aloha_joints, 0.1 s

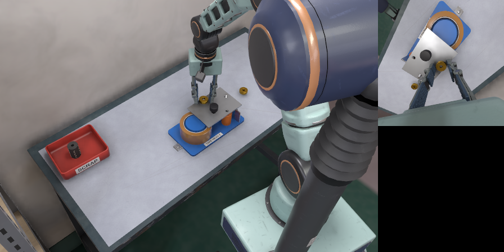R joints 7 33 5 106 -5 40 26, 511 -24 92, 1 -1 -100, 42 91 0, 37. Torso joints 355. Base. Camera -235 428 997, 56 -30 -77, -47 -88 0
[0.119, 0.574, 0.091, 1.855, -0.087, 0.706, 0.455, 0.27, 0.355, 0.000, 0.000, 0.000]

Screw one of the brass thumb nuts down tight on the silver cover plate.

[0.215, 0.586, 0.215, 1.848, -0.189, 0.723, 0.023, 0.27, 0.355, 0.000, 0.000, 0.000]
